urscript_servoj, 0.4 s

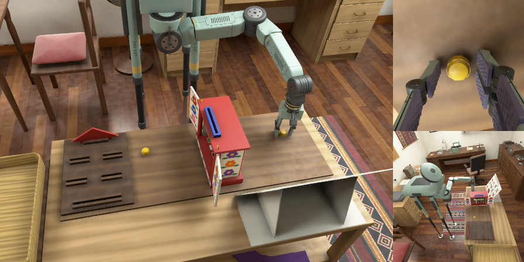R joints -96 99 101 89 81 80 22, 569 446 773, -1 0 -100, -24 -97 0, 44. Torso joints 613. Base. Camera 1439 -100 1782, -66 14 -74, 15 99 5
servoj([-1.6682, 1.7218, 1.7599, 1.5479, 1.4165, 1.3964, 0.3918])
rq_move(162)
set_torso([0.613])
set_base([0.000, 0.000, 0.0000])

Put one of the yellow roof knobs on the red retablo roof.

servoj([-1.6673, 1.7168, 1.7644, 1.5472, 1.4213, 1.3918, 0.3911])
rq_move(247)
